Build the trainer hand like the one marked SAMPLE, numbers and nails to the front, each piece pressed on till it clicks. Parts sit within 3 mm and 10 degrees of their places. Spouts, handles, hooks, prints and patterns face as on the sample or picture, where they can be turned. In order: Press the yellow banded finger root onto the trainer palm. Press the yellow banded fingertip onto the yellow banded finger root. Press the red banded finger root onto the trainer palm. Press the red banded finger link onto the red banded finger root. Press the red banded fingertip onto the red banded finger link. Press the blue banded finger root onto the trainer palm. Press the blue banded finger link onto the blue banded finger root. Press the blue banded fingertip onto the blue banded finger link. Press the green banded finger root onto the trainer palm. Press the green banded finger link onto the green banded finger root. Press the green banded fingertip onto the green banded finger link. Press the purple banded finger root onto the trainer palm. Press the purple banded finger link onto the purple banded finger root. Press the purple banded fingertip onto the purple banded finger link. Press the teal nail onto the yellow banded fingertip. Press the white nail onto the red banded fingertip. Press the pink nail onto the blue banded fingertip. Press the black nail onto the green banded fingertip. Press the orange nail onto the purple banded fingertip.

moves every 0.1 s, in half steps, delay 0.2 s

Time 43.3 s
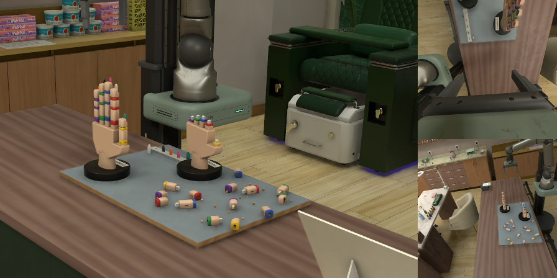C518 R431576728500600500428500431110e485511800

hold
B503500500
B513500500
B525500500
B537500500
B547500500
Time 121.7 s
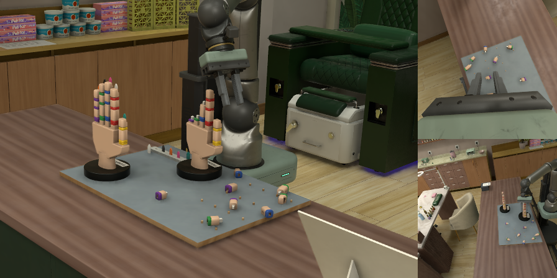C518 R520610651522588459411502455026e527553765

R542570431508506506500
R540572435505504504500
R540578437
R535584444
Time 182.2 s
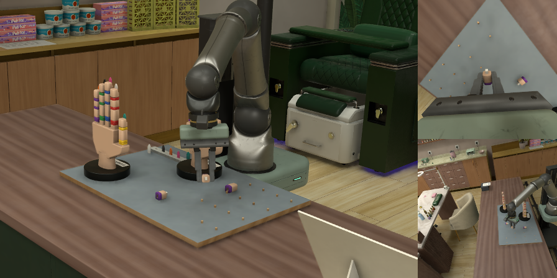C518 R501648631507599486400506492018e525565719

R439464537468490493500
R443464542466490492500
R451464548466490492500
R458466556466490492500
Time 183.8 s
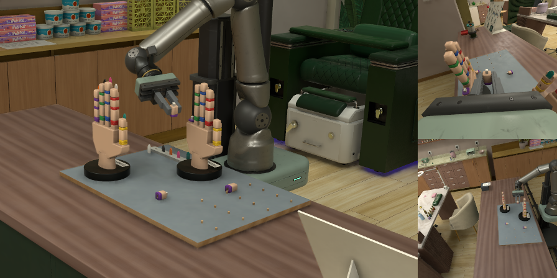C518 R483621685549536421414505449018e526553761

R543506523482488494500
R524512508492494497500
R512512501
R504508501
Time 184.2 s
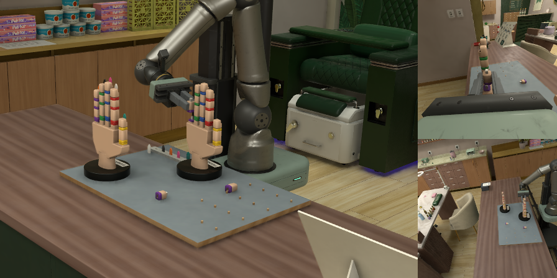C518 R494621693557520420419500442018e527553762

hold
R500502500
R500502500
hold
hold
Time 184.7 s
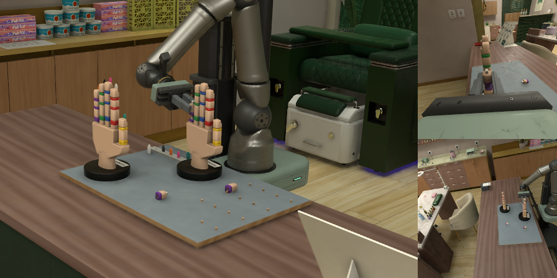C518 R495623693558520421419500441018e526553762

hold
R498504499
R498510499
R500516500502498501500
R501520498
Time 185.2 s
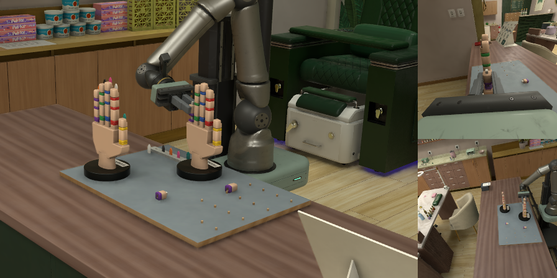C518 R494624693558520421419500441018e526553762

R501524498505500504500
R501532498509500504500
hold
hold
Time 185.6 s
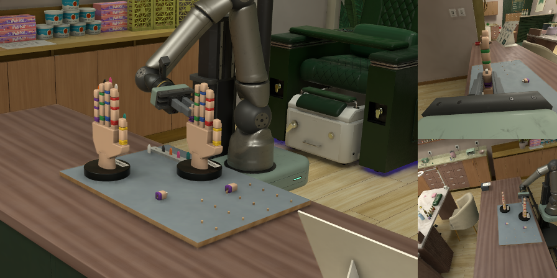C518 R495626693558520421420499440019e523553760

hold
R501510498503500502500
R500504500500500500510
R500502500500500500509
hold
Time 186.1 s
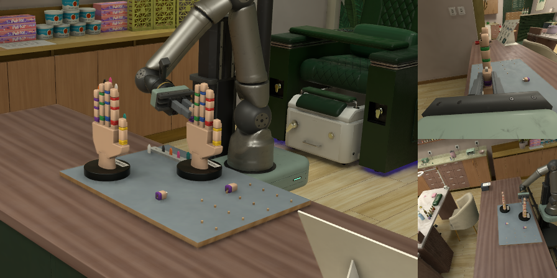C518 R495627693558520421420499440018e523553760

hold
hold
hold
R486496519
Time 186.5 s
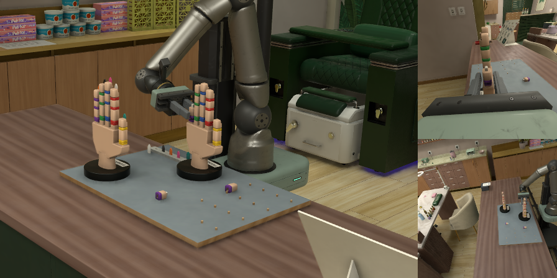C518 R495627693559520421420499440027e523553760

R473490535503500502500
R477488530511500508500
R490488517520500513500
R498490506527500518500
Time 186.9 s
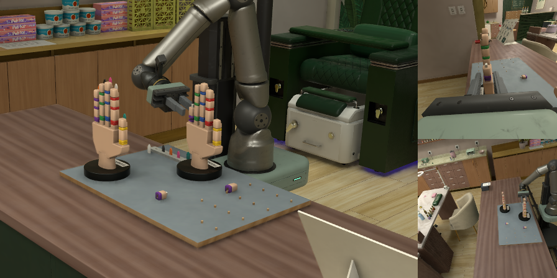C518 R491625697558523422420500440027e523553761

R505492496529500522500
R510494493530500523500
R509494492530500523500
R509494492530500523500e545500514
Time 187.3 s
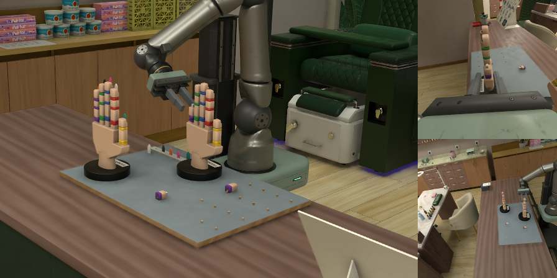C518 R491623698553547429420500440027e533552766

R509492492530500523500
R508492493530500523500
R506492495530500523500
R506490495530500523500
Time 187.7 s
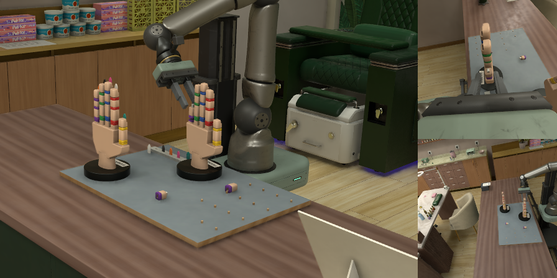C518 R493622696543570443420500440027e543552769

R505488496530500523500
R502488497530500523500
R500486497531500521500
R496486499531500521500
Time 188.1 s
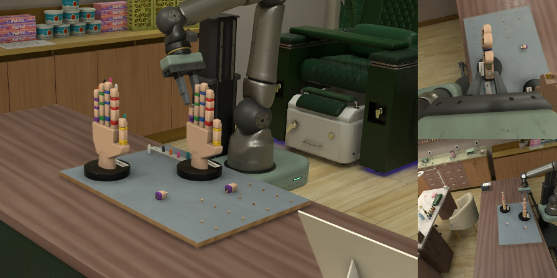C518 R494619695528588462420500440027e548552772

R492488501530500523500
R497494498529500522500
R500502493527500521500
R503506492522500517500
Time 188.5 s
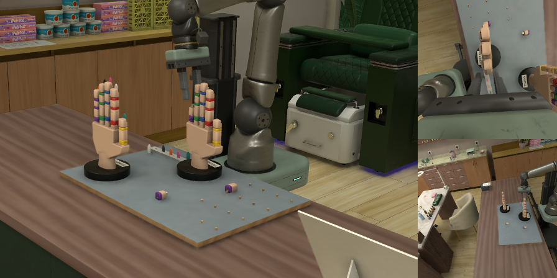C518 R493616695512598484420500440027e548552771

R504508495516500512500
R502506497508500506500
hold
hold
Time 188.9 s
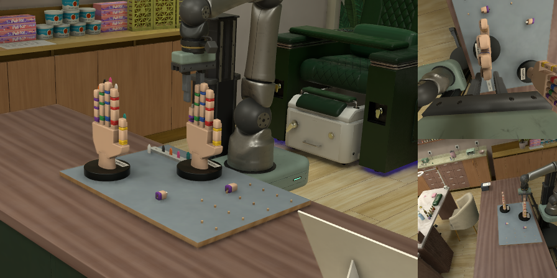C518 R494618694501600500420500441027e545552768

R500500500500500500473
hold
hold
hold
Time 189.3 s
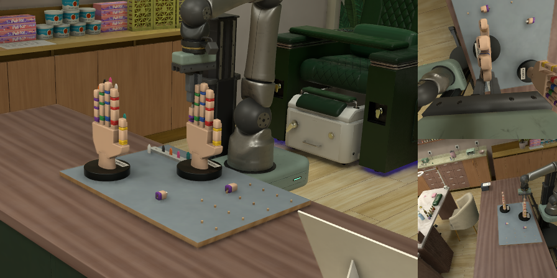C518 R494618694500600500419500441000e545552768

hold
hold
hold
R499500502
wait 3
R500508500
R500514500
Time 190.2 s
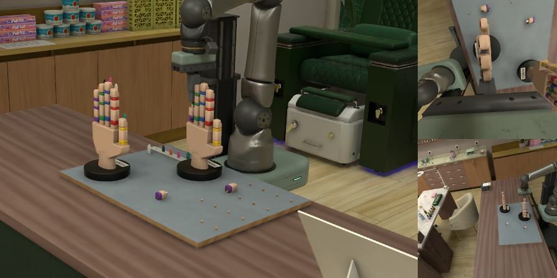C518 R494618694500600500420500441000e545552768

R500518500
R500520500
R500526500
R502536501
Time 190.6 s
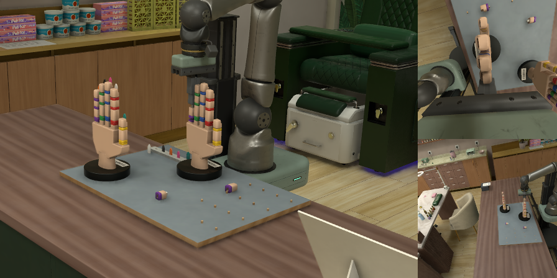C518 R493620694500600500420500441000e545552768

R502542501
R502540501e502502491
hold
R502540501
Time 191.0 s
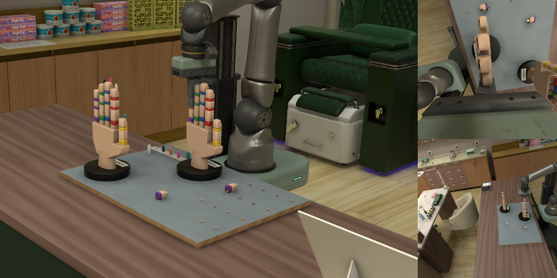C518 R493621694499600499419499441000e545552768

hold
hold
R502528501
R502516501
R502500501
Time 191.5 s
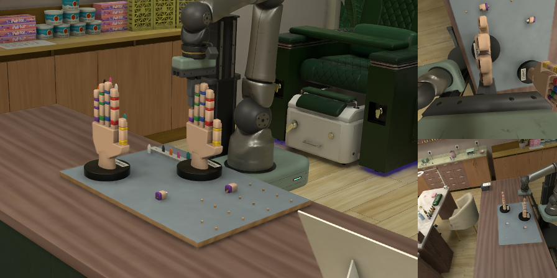C518 R493621694499600499420498441000e546552767

R502484501501500498526
R500470500
R501470498
R501484498
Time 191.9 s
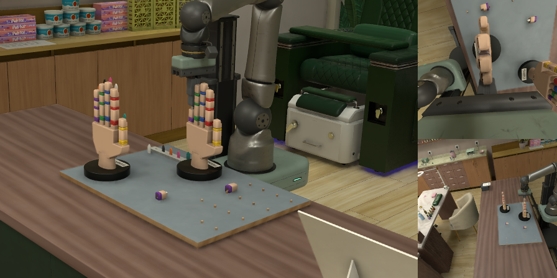C518 R494619694500600500420500441012e546552767

R500496500
hold
hold
R492494497500494500500
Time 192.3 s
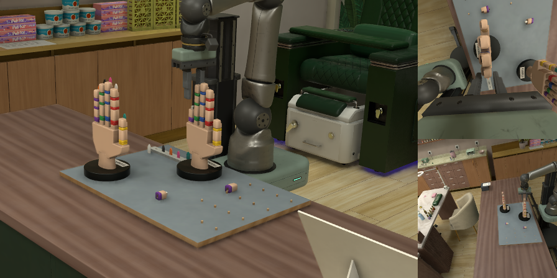C518 R494615694500600500420500441026e546552767

R482492491501486498500
R472504481502478497500
R465518473502470497500
R464526468502466497500
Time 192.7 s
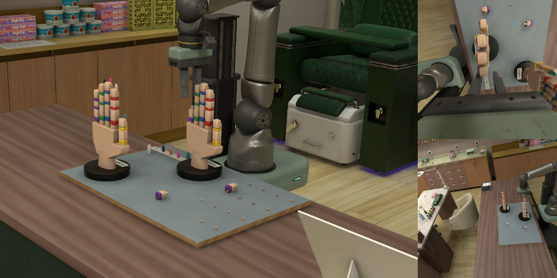C518 R491614692501600500424501435026e544552766

R466528462502464497500
R471530458501462496500
R474532458501464496500
R478532456501464496500
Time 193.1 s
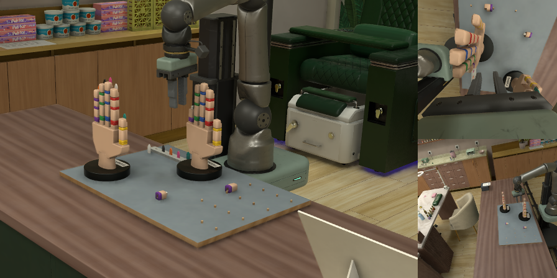C518 R483620685504600503444505417026e533552759

R482532454501464496500
R485532454501464496500
R488532453499464494500
R489532454499464494500e452520464
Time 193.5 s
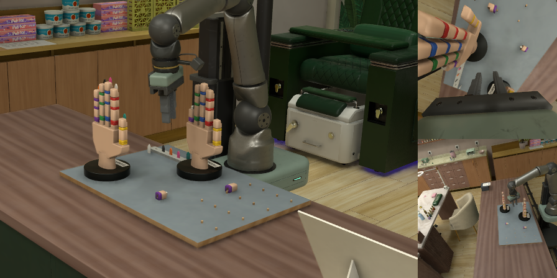C518 R479627675506600506470507405026e521555750

R491532453499464494500e452524464
R493534452499464494500
R498534453499464494500
R498534453498464493500
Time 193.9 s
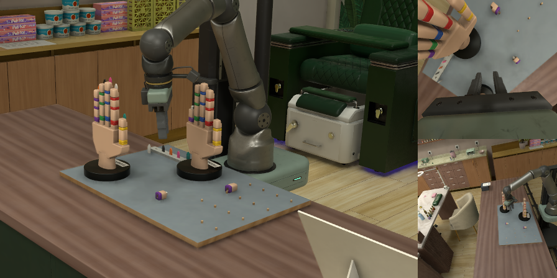C518 R476634664509599508498508400026e511560741

R499534452498464493500
R501536453498464493500
R504538455498464493500
R505540456498464493500
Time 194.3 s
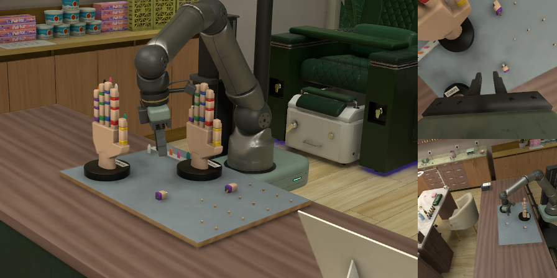C518 R476642653512599510527507404026e502566731

R504540458498466493500
R503542467498466493500
R505544474498470493500
R504538485499480494500
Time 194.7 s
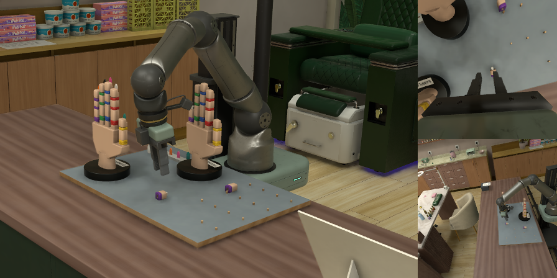C518 R477651644514598512553503415026e496575722

R500530493498490496500
R501518498498496499500
hold
hold
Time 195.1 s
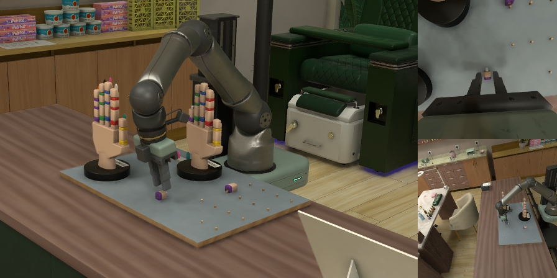C518 R477659641516598513564500423026e492580718

hold
R497512500
R497524500
R500528500
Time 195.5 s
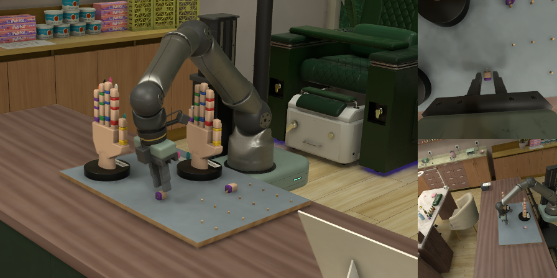C518 R477659641516598513564500423026e492580718

R502524501
R500514500
hold
R500500500
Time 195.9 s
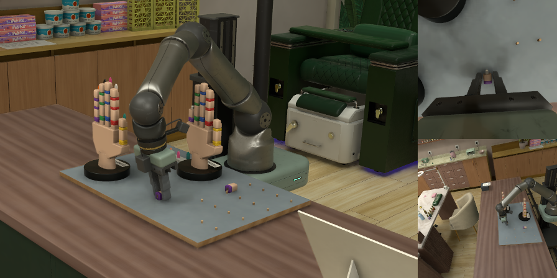C518 R477665641516598514564500423026e491581717

R500500500500498500474
hold
hold
hold
hold
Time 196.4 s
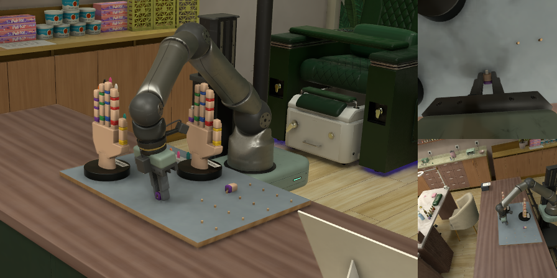C518 R477665641516598514564500424018e491582716

hold
R500484500498502499500
R500464500498506496500
R502444501496512489500
R503434502493518482500
R502424504493522477500
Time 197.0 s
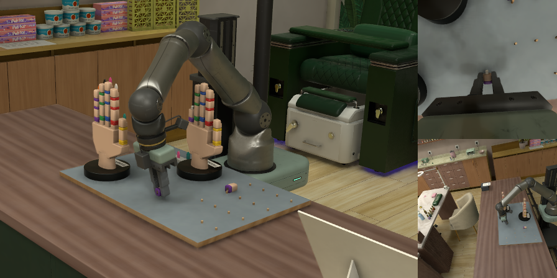C518 R477661641517598512563499422018e492580718

R501420506492524474500
R499420512493524472500e482492534
R496422515493524472500
R494422518495524471500
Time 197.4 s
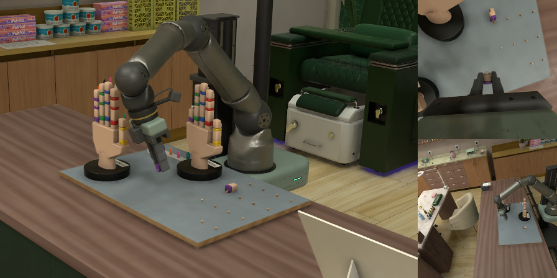C518 R478645642534594503548485414018e490577724

R493424522495522471500
R489426527495522471500
R489428532495522471500
R486430535495520471500
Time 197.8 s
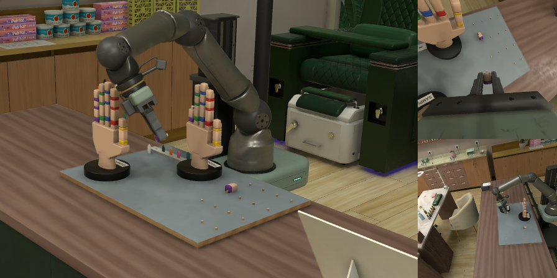C518 R476627646553584490527472408018e487575732

R485432539495520471500
R485436544495520471500
R484438548493520470500
R483444552494522468500
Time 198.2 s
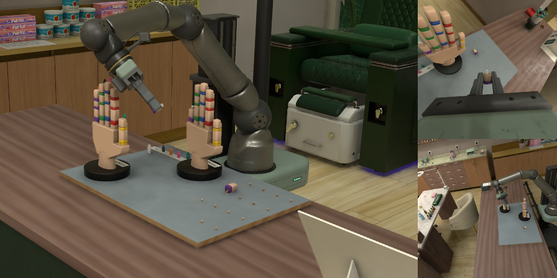C518 R473611654568570477504465407018e486572741

R485448556496520469500
R485452559495520471500
R487460563495520471500
R492468570495520471500
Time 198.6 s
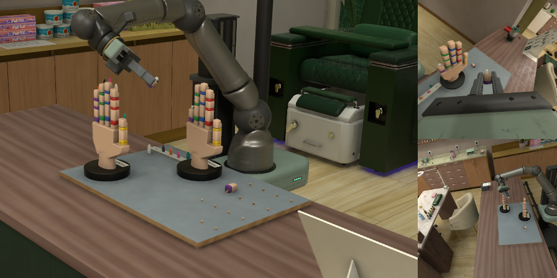C518 R470598666577551462480462409018e488568753

R500478570495520471500
R512494570496520469500e555470527
R523510563496520469500e564470511
R538522549495518471500e560476508
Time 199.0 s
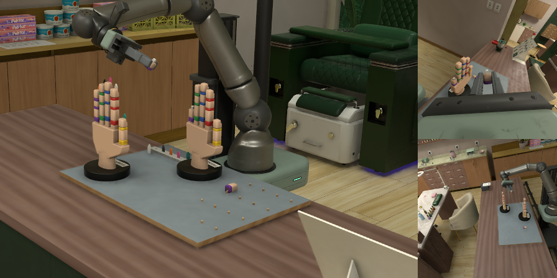C518 R468591681579532447458465416018e495562764

R548534536495518471500
R551542521496518469500
R553546513496516469500
R555548504496516469500
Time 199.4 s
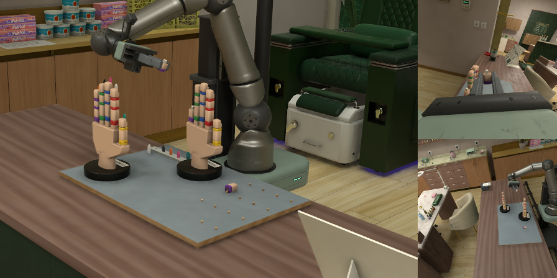C518 R476595692574510434438474426018e509557767

R553548500497514468500
R547550498497514468500
R540550497496512472500
R527540498498508483500
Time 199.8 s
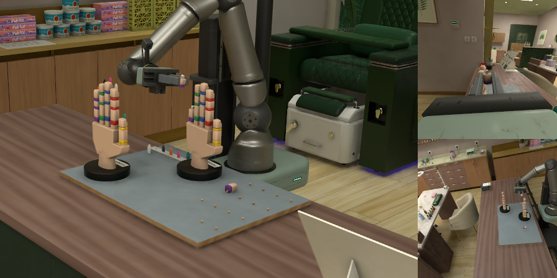C518 R488606693565490425424489436018e514555766

R513526500499504492500
R504516501
R500510500
hold
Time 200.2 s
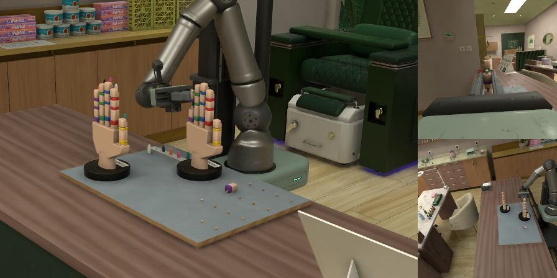C518 R494614693558479421419500441018e510556767

R500502500
hold
hold
hold
R501504498
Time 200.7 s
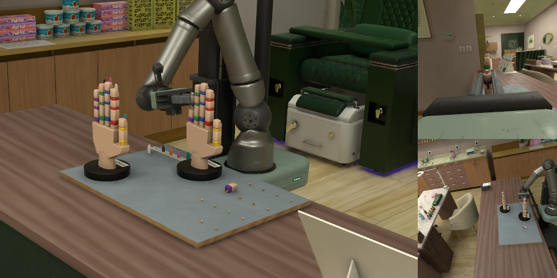C518 R494616693558479421419500441018e509557767

R500510497502498501500
R500516497
R500520500503500500500
R500524500506500502500
R499524502506500505500
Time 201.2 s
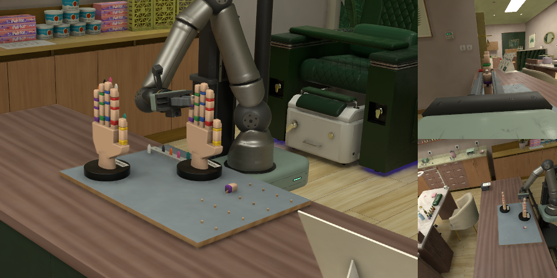C518 R494617693558479422420500440018e507557767

R499520502
hold
hold
R500508500504500501500
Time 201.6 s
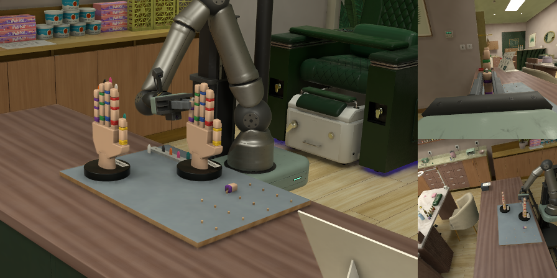C518 R495620693559480421420500440019e505558767

R500504500502500501510
R500502500502500501508
hold
hold
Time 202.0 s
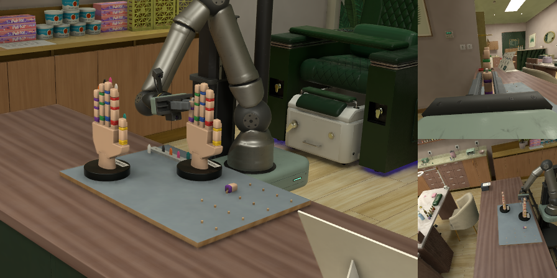C518 R495620693559480421420500440028e505558767

R500500500500500500500
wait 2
R500478500
R497452500
R494430501
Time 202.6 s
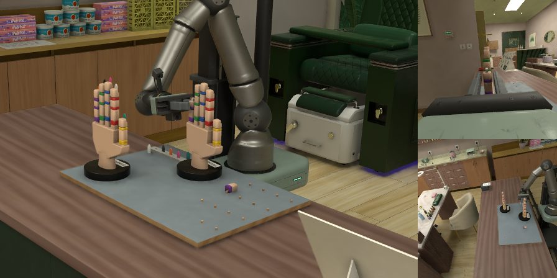C518 R495620693559481421420500440026e505558767

R489416502
R483416500501498506500
R472430497500494513500
R469458484501490521500
